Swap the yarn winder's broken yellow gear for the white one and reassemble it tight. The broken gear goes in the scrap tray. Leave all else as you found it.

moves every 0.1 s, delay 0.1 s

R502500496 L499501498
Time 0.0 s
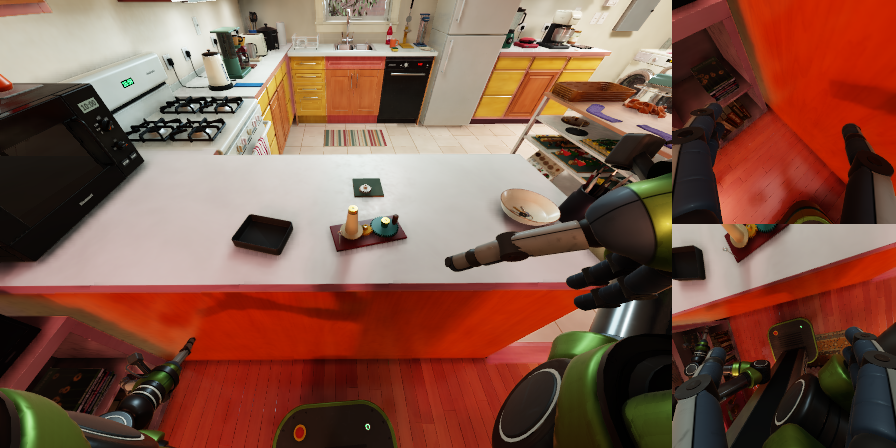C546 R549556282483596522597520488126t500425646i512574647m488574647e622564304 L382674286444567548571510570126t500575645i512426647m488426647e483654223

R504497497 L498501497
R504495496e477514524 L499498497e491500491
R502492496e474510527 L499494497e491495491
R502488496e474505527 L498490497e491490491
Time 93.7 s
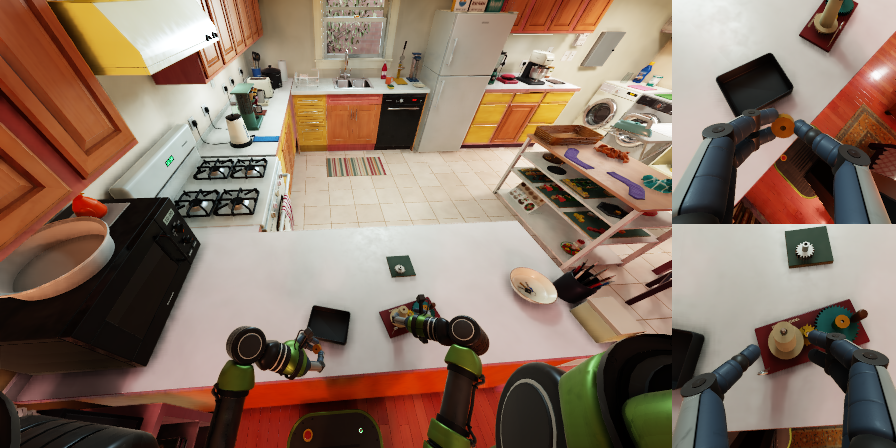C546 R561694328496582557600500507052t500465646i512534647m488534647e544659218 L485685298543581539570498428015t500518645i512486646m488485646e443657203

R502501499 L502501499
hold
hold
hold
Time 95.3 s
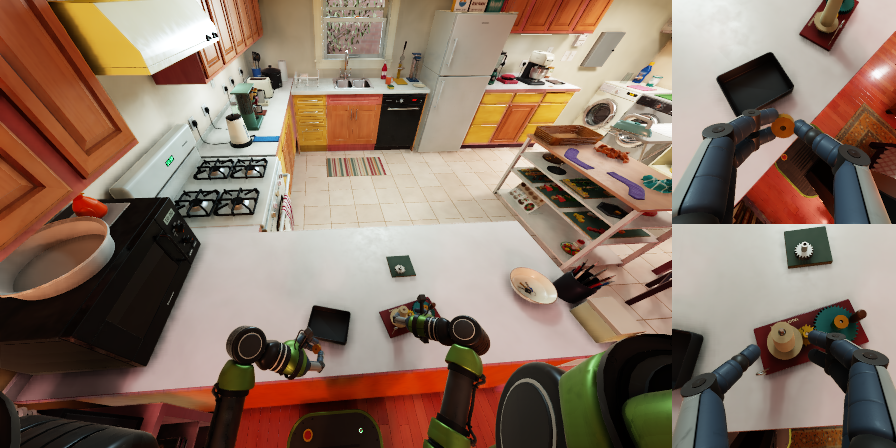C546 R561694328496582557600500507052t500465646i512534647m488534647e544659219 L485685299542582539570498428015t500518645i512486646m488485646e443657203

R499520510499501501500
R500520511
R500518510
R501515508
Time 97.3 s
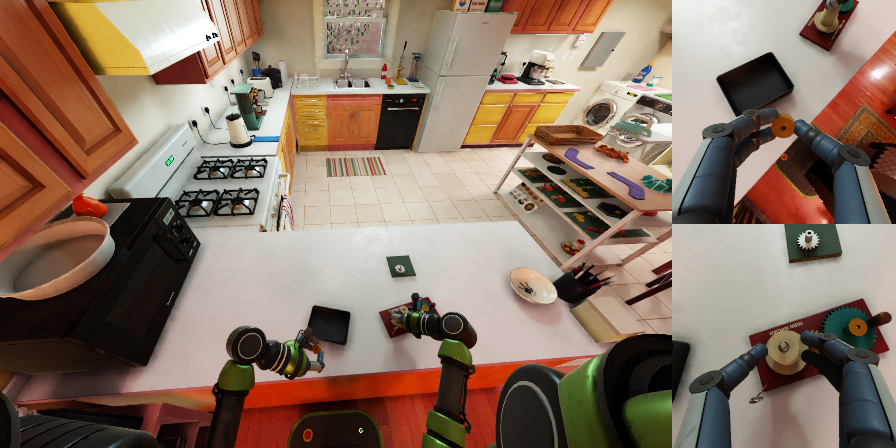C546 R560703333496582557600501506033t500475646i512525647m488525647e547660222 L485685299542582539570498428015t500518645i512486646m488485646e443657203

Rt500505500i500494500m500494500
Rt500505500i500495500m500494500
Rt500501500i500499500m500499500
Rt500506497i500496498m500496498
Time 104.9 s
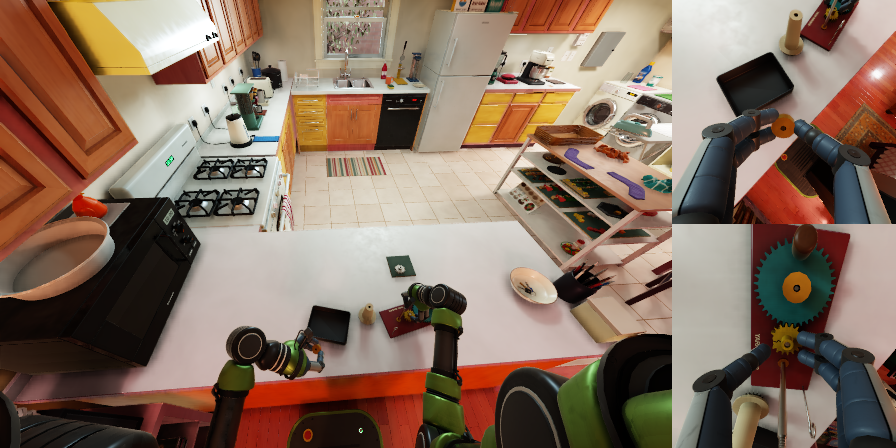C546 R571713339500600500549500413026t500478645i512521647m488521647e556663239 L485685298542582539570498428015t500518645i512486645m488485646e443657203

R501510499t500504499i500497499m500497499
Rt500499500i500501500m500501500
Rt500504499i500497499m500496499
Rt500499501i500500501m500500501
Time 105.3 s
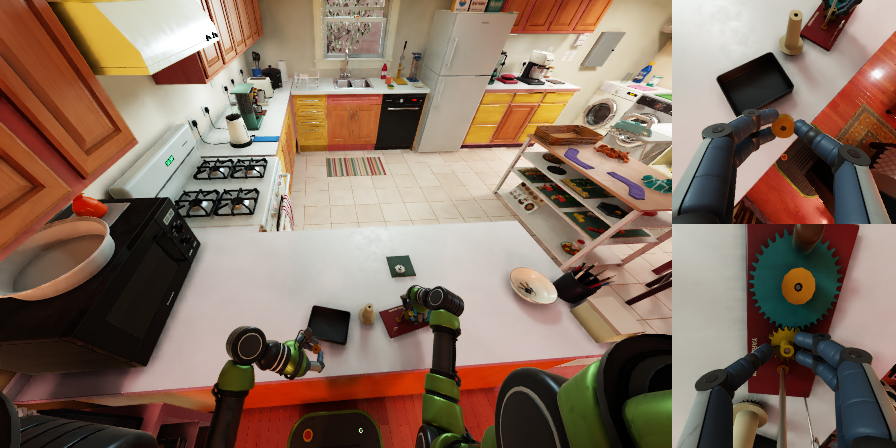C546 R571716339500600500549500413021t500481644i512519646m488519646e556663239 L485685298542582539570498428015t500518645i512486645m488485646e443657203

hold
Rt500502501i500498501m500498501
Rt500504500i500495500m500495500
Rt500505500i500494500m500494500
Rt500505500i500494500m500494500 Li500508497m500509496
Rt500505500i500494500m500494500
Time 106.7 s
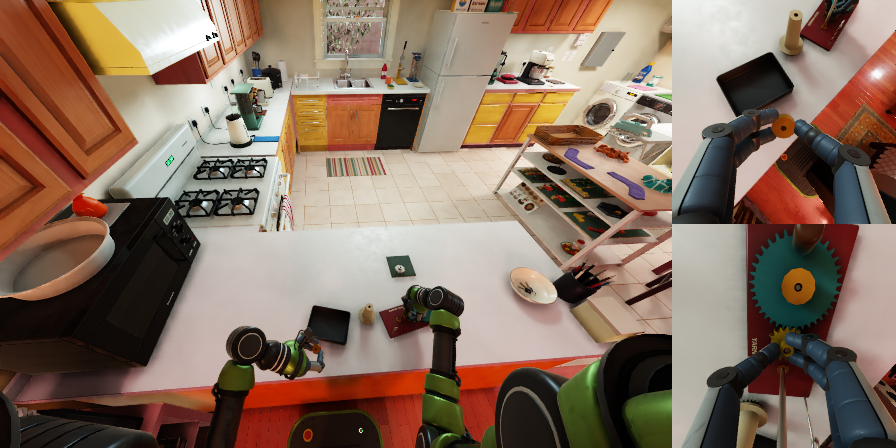C546 R571716339500600500549500413004t500489645i512509647m488511647e556663239 L485685298542582539570498428015t500518645i512486645m488486645e443657203

R502477499
R502468499i500494497m500493497
R502456499t500507497
R500447499
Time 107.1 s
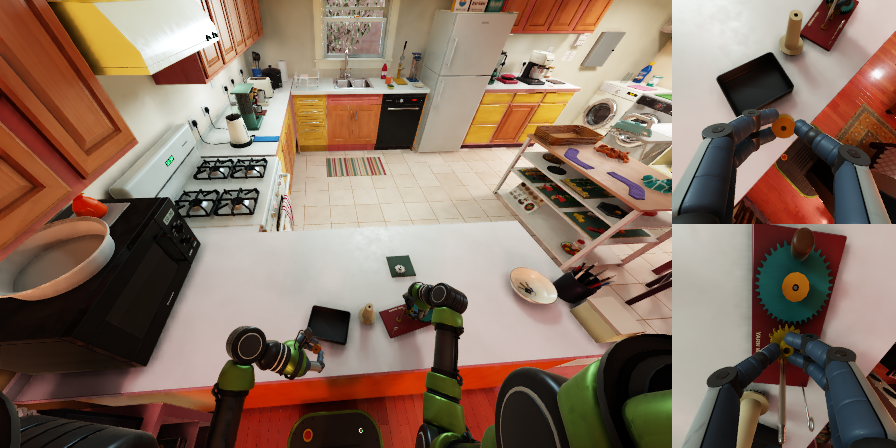C546 R571707339500600500549500413004t500489645i512509647m488510647e556663240 L485685298542582539570498428015t500518645i512486645m488486645e443657203

R494447497502499501500
R484453496505498501500t500508497i500493497m500492497
R468468494510495502500
R453482492515494502500
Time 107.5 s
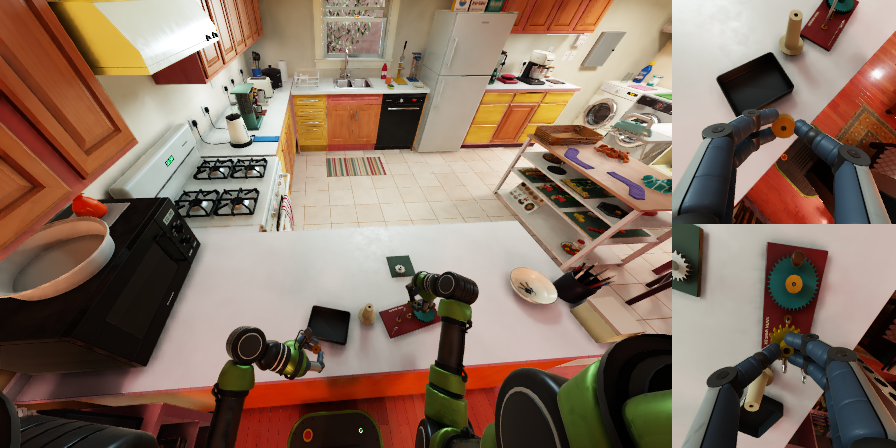C546 R567689338500600504550504414003t500489645i512509647m488510647e556663240 L485685298542582539570498428015t500518645i512486645m488486645e443657203

R442493489518492503500
R437497489518492503500
R437499490515491503500
R437501491511491502500
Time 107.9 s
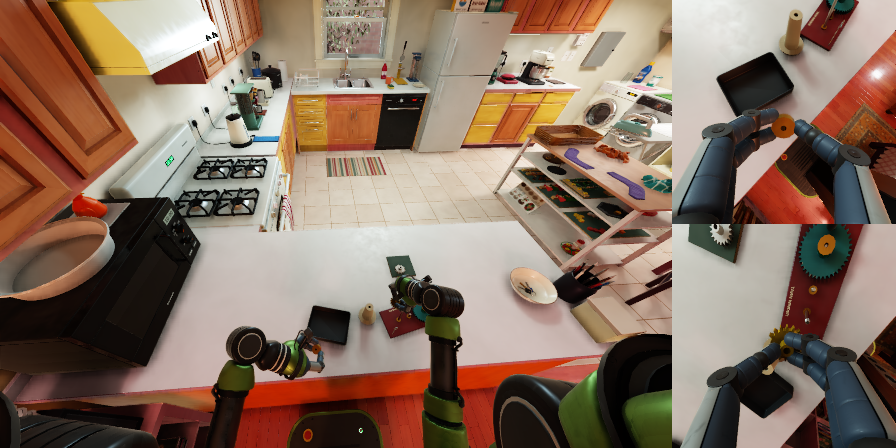C546 R547685336496597524557522421003t500489645i512509647m488510647e556661223 L485685298542582539570498428015t500518645i512486645m488486645e443657203

R437502492505491501500
R436503492500491500500
R436503493494491498500
R435504494488492497500
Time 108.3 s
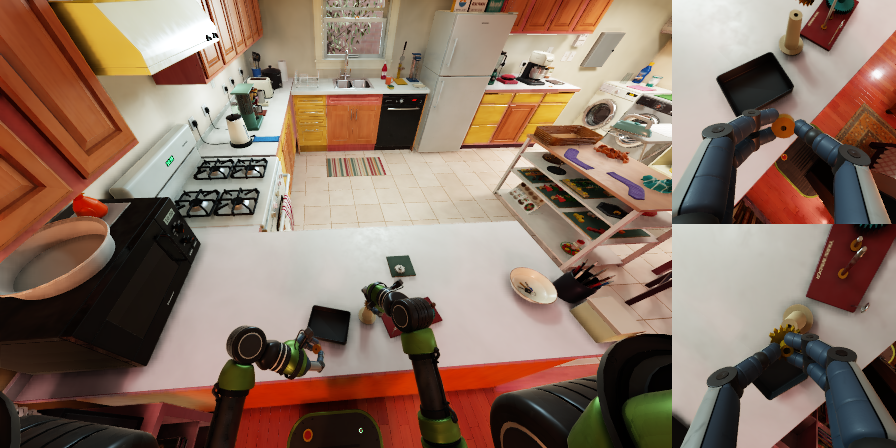C546 R524685334493596528565526429003t500489645i512509647m488510647e562661224 L485685299542582539570498428015t500518645i512486645m488486645e443658203

R435505494484492495500
R437507494482492495500
R446515494484493495500
R458525495487494496500
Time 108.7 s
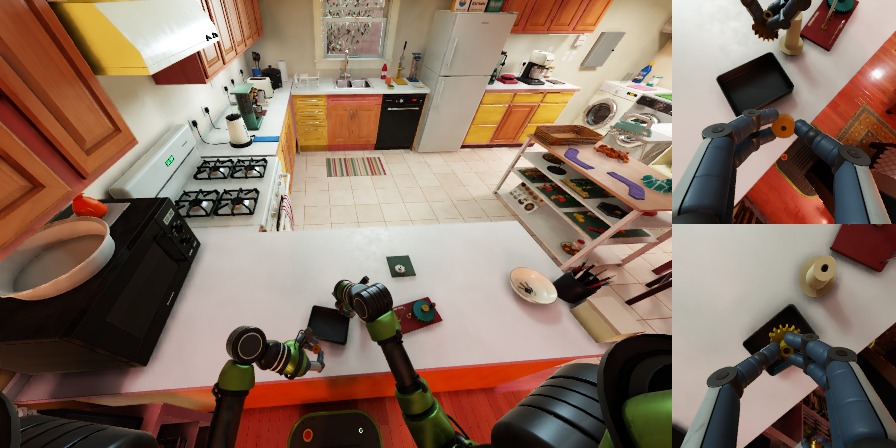C546 R501687331497599510573508432003t500489645i512509647m488510647e557663243 L485685298542582539570498428015t500518645i512486645m488486645e443657203

R475538496492496498500 Lm500507497
R490546498496498500500
R499545498
R502537499
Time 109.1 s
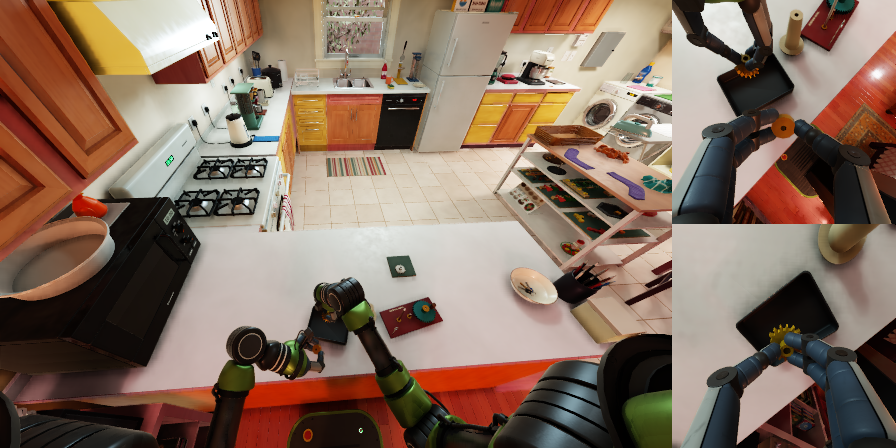C546 R493700330500600500576500435003t500489645i512509647m488510647e555663246 L485685298542582539570498428015t500518645i512486645m488485645e443657203

R502522499
hold
hold
hold
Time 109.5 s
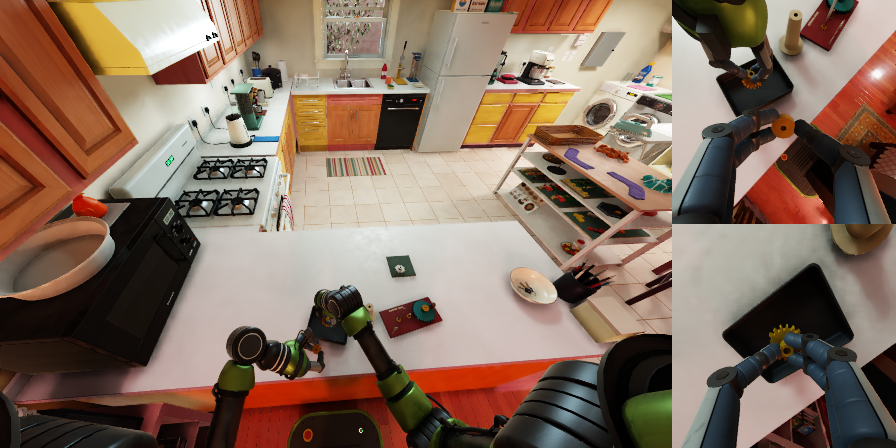C546 R492708330500600500576500435003t500489645i512509647m488510647e555663245 L485685298542582539570498428015t500518645i512486645m488485645e443657203

hold
hold
hold
hold
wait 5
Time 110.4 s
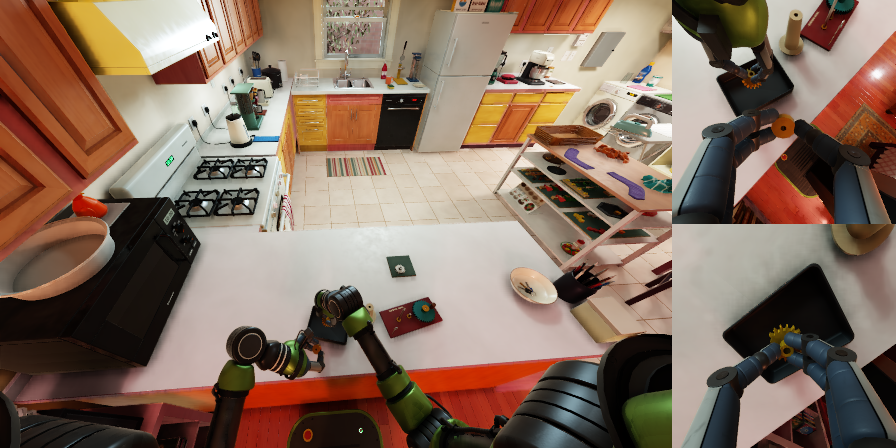C546 R493708330500600500576500435003t500489645i512509647m488510647e555663245 L485685298542582539570498428015t500518645i512486645m488485645e443657203

R505509500
R508518500
R508524499
R505524499
R503520499
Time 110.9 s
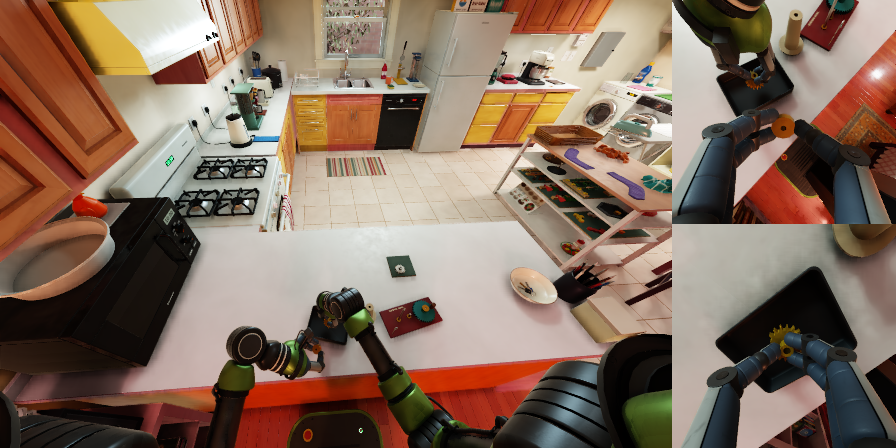C546 R494713330500600500576500435003t500489645i512509647m488510647e556663244 L485685298542582539570498428015t500518645i512486645m488485645e443657203

R502516499
hold
R501504499
hold
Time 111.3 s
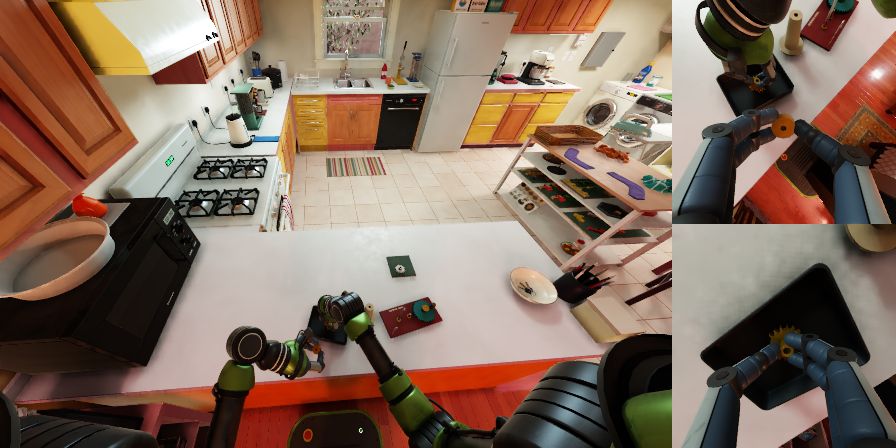C546 R494718331500600500576500435003t500489645i512509647m488510647e556663244 L485685298542582539570498428015t500518645i512486645m488485645e443657203

hold
hold
Rt500497499i500503500m500499500
Rm500499500
Rt500497499m500499500
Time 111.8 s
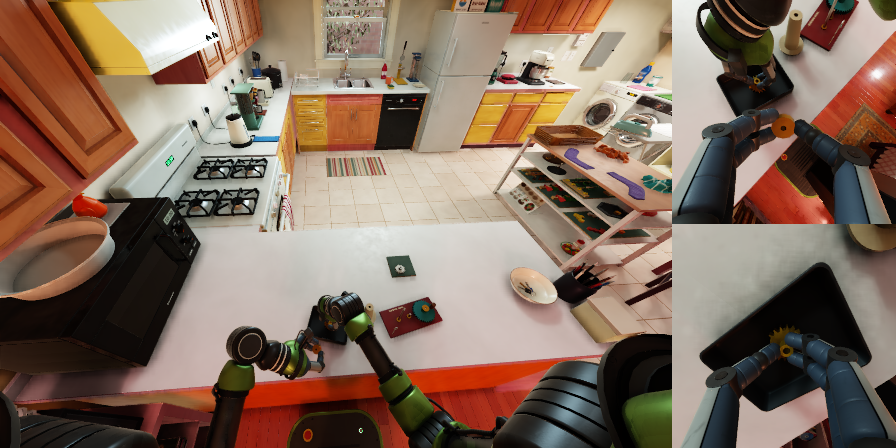C546 R494718331500600500576500435007t500487645i512511647m488510647e556663244 L485685298542582539570498428015t500518645i512486645m488485645e443657203

Rt500497499i500503500
Rt500495501i500503500
Rt500497501
Rt500498501i500503499m500501500
hold
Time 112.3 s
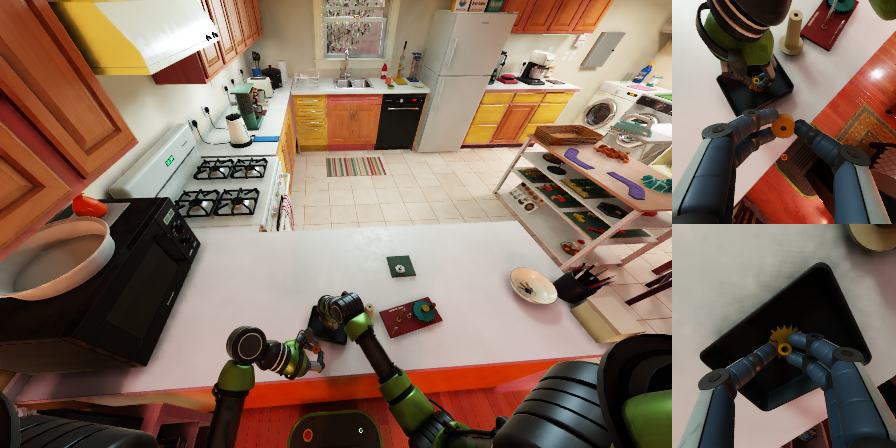C546 R494718331500600500576500435013t500482645i512515646m488510647e556663244 L485685298542582539570498428015t500518645i512486645m488485645e443657203

Ri500503500
Rt500499500i500504500
Ri500505501
hold
Ri500505501
R501499499t500497500i500501500m500511499
R501489499m500511500
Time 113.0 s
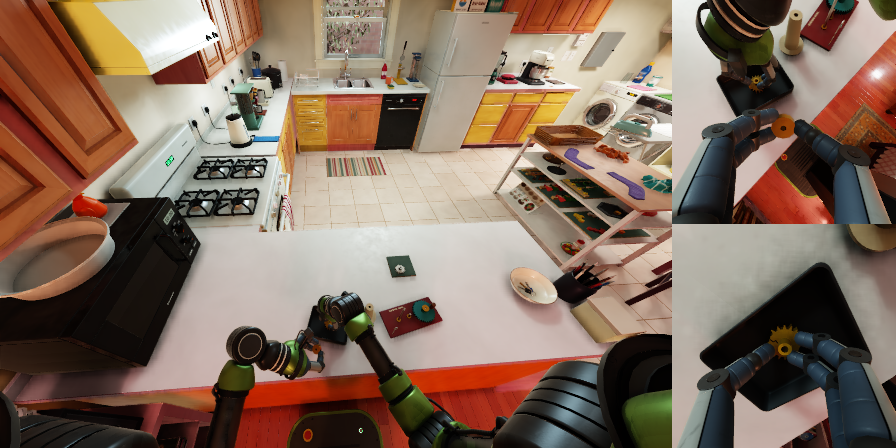C546 R494718331500600500576500435018t500481645i512521647m488510647e556663244 L485685298542582539570498428015t500518645i512486645m488485645e443657203

R502476499m500509500
R502460499
R505451501501501500500
R515455509504502501500
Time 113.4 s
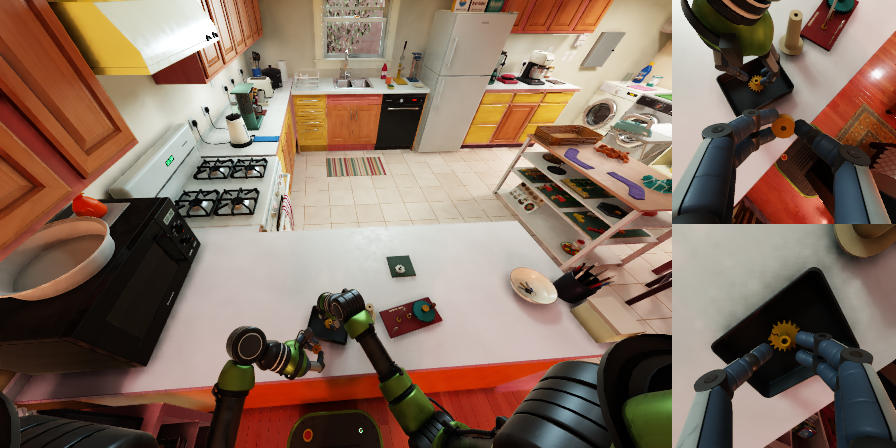C546 R495709331500600500576500435025t500478645i512521647m488521647e556663244 L485685298542582539570498428015t500518645i512486645m488485645e443657203

R527466518508503502500
R541481528512505503500
R549491535515506503500
R554497538516506504500
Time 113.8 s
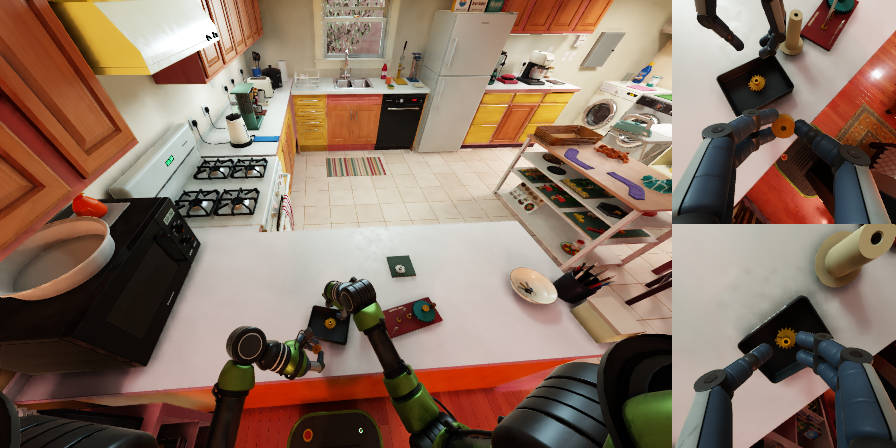C546 R504697338497599510573509432026t500478645i512521647m488521647e557663242 L485685298542582539570498428015t500518645i512486645m488485645e443657203

R555499539516506504500
R555500539514506503500
R555500540511507502500
R555500541507507501500
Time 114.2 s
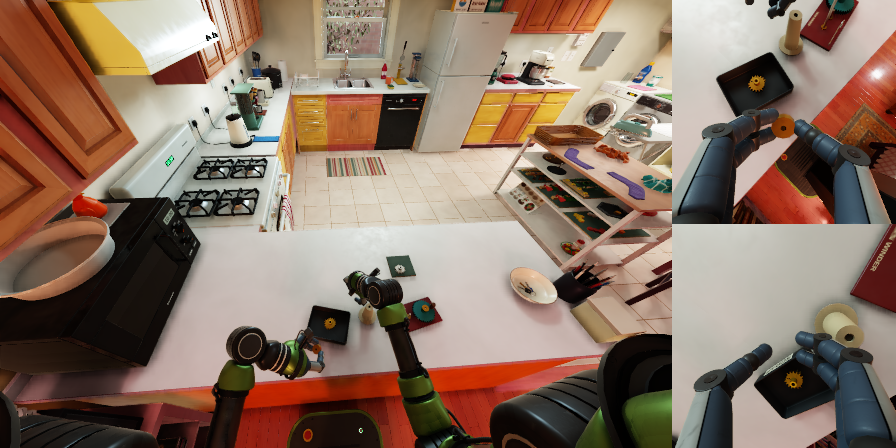C546 R522696353494596528567525430026t500478645i512521647m488521647e557663240 L485685298542582539570498428015t500518645i512486645m488485645e443657203

R555501542503507501500
R555502542498507500500
R555503542494507500500
R555503542490506499500
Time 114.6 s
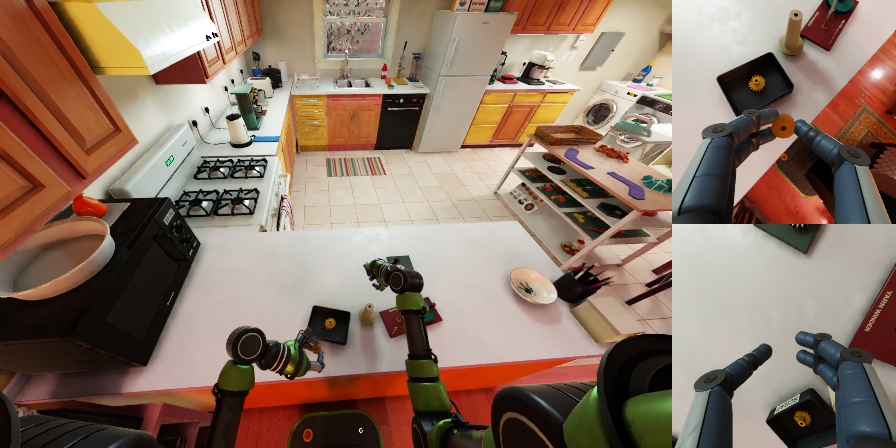C546 R541697368495595531561527425026t500478645i512521647m488521647e557663253 L485685298542582539570498428015t500518645i512486645m488485645e443657203

R555503542486506499500
R554503542484506498500
R553504541483507498500
R547509536485506498500
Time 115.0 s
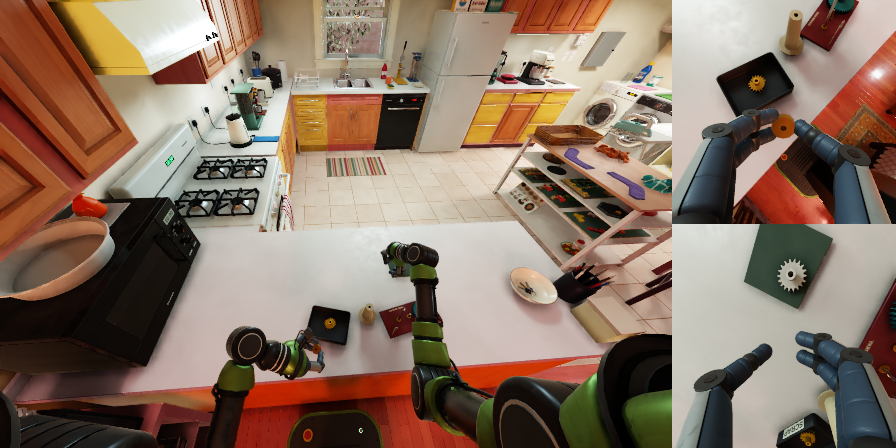C546 R559698383498599515556513418026t500478645i512521647m488521647e562657276 L485685298542582539570498428015t500518645i512486645m488485645e443657203

R539515529488505499500
R526520518492503499500
R514522508
R505516502
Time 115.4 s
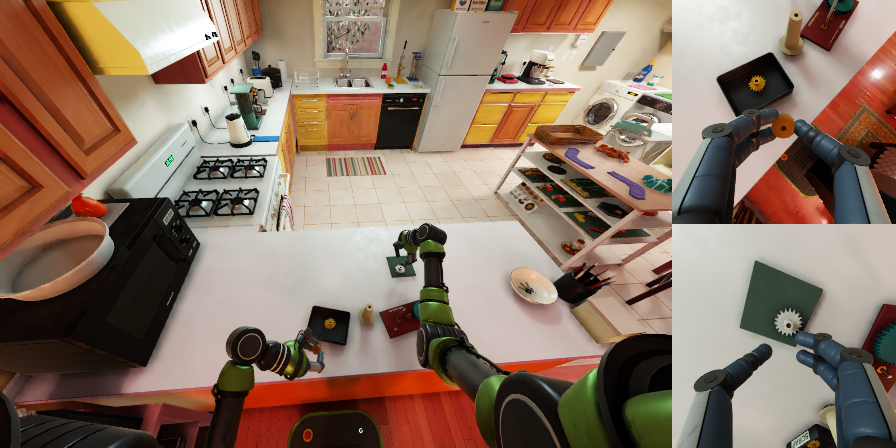C546 R572703392500600500551500414026t500478645i512521647m488521647e566649290 L485685298542582539570498428015t500518645i512486645m488485645e443657202

R502509499
hold
Lt500490496m500507498
hold
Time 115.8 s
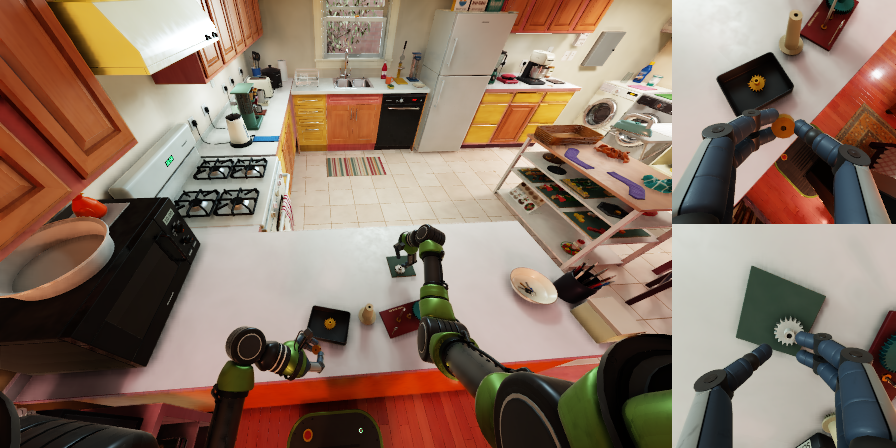C546 R572706393500600500551500414026t500478645i512521647m488521647e567649291 L485685298542582539570498428015t500518645i512486645m488485645e443657202

hold
hold
hold
hold
hold
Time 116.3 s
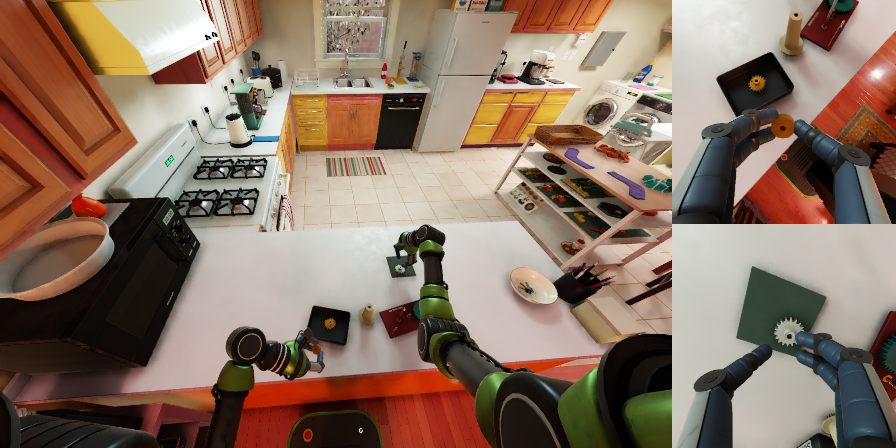C546 R572706393500600500551500414026t500478645i512521647m488521647e567649290 L485685298542582539570498428015t500518644i512486645m488485645e443657202

R501509496m500499500
R502518495t500503499i500497499m500497499
R502523494t500499500i500499500m500499500
R502521496t500502499i500498499m500498499
R501518497t500499501i500501501m500501501
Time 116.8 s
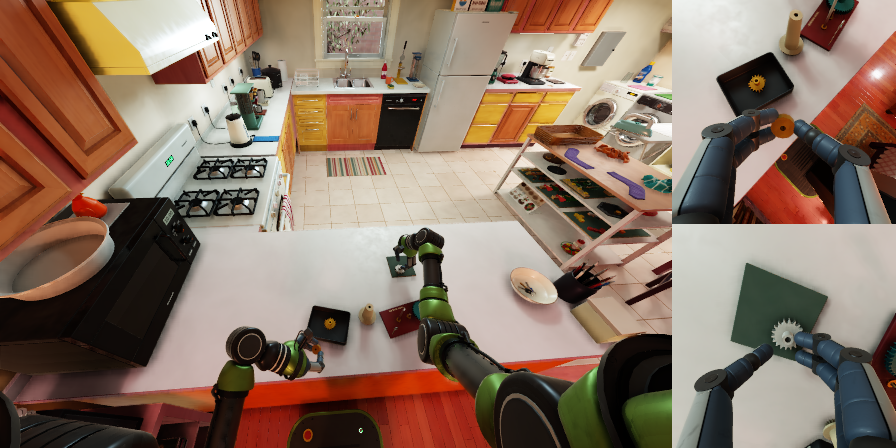C546 R572712392500600500551500414023t500479645i512520646m488519646e567650290 L485685298542582539570498428015t500518644i512486645m488485645e443657202

R501516498t500500501
R501511498
hold
hold
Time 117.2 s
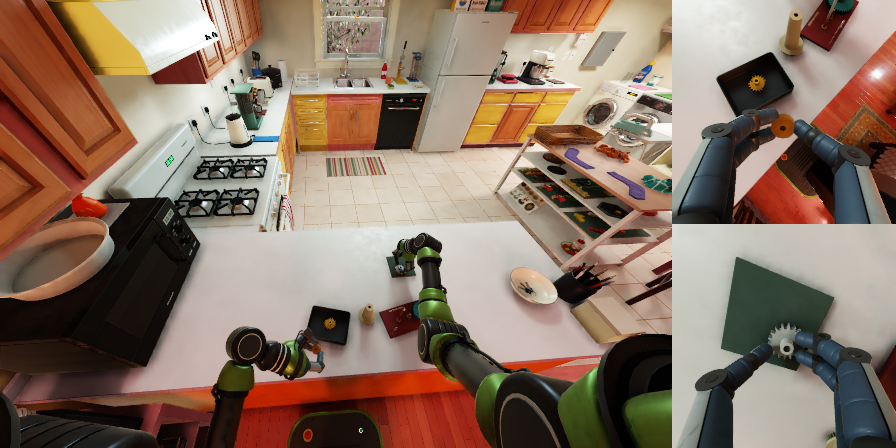C546 R572717391500600500551500414025t500479646i512521647m488520647e567650290 L485685298542582539570498428015t500518644i512486645m488485645e443657202

hold
Rt500505500i500495500m500494500
Ri500494500
Rt500505500i500494500m500493500
Rt500505500i500494500m500493500
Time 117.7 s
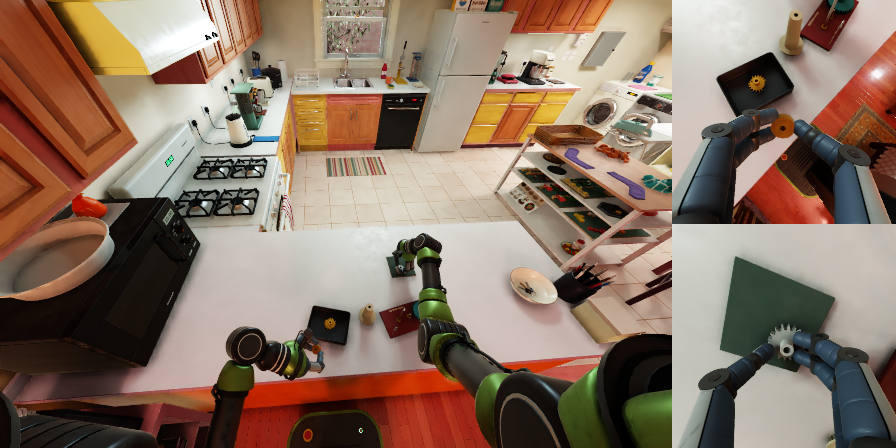C546 R572717391500600500551500414016t500483646i512516647m488516647e567650290 L485685298542582539570498428015t500518644i512486645m488485645e443657202

Rt500505500i500494500m500493500
Rt500506500i500494499m500493499
Rt500506500i500493499m500493499
Rt500502499i500498499m500497499
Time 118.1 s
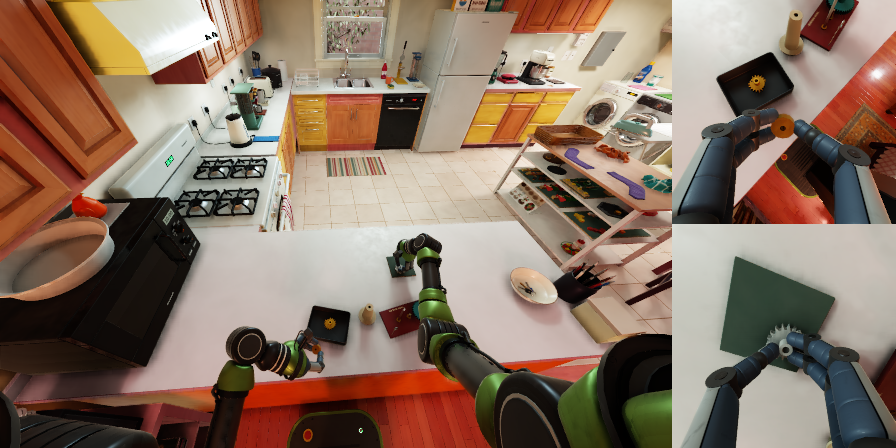C546 R572717391500600500551500414006t500488646i512511647m488510648e567650290 L485685298542582539570498428015t500518644i512486645m488485645e443657202

Rt500504498i500497499m500495498
Rt500508496i500495498m500493497
R501499499t500510495i500493497m500492496
R501489499
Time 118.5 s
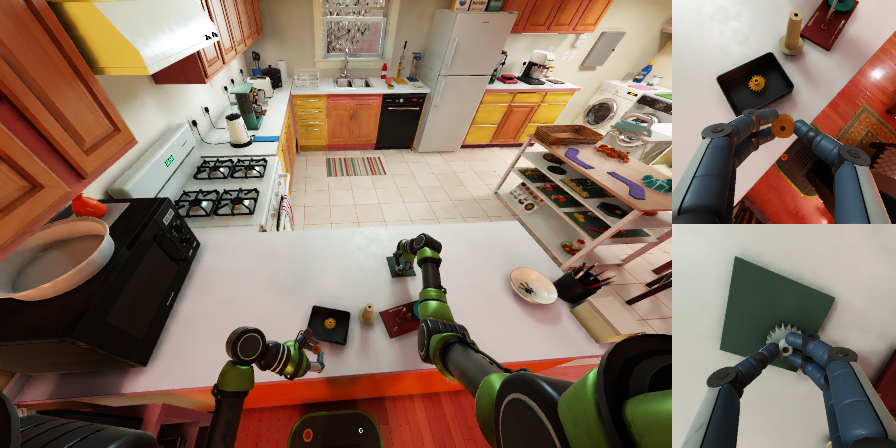C546 R572717391500600500551500414004t500488646i512510647m488509647e567650290 L485685298542582539570498428015t500518644i512486645m488485645e443657202

R501477498i500492497m500492497
R502464495501500500500t500508497m500492497
R502458489502500500500t500506499i500494498m500494498
R501463474507501499500
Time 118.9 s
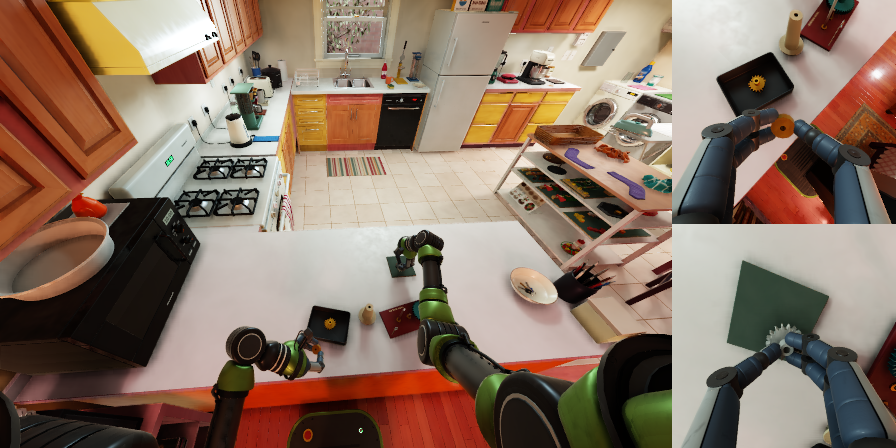C546 R572708391500600501551500414003t500489645i512510647m488508647e566651287 L485685298542582539570498428015t500518644i512486645m488485645e443657202

R500473458512501499500t500507497m500493497
R499486443514501498500t500508496i500493497
R499493436514500498500t500509496i500492497m500492497
R499499433509501499500
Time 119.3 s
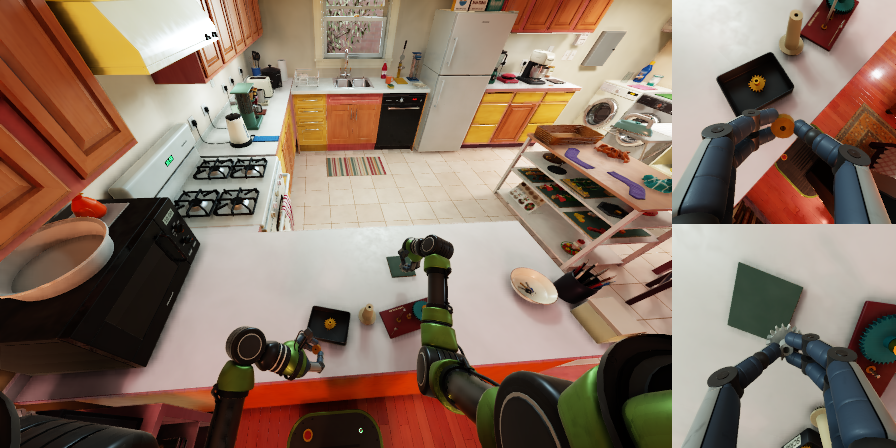C546 R572699377502599514550511414003t500489645i512510647m488508647e562660265 L485685298542582539570498428015t500518644i512486645m488485645e443657202

R500503433503501500500
R500506435494501501500
R500509437487501502500
R500512444485501503500
